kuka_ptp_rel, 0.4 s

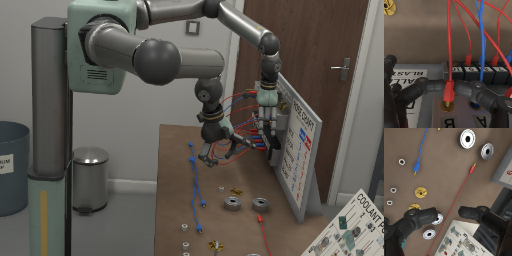R joints 106 68 -113 137 -66 -13 125, 432 -251 240, 28 15 -95, 82 49 31, 26, tips 0 -23 129, 23 101 131, 0 21 130, -23 103 129. L joints 105 18 -123 75 -69 15 56, 634 180 219, 5 11 -99, 1 99 11, 8, tips 0 15 127, 23 -78 145, 0 -10 129, -23 -77 145. Torso joints 890. Base. Camera 243 -1570 818, 7 94 -34, 100 -4 9

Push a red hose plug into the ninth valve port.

R: PTP_REL {A1 -0.02, A2 -0.09, A3 0.00, A4 -0.09, A5 0.02, A6 0.02, A7 0.00}
R: GRIP(25.5)
L: PTP_REL {A1 -1.18, A2 -1.25, A3 -0.59, A4 -3.36, A5 0.53, A6 0.67, A7 -1.62}
L: GRIP(0.0)
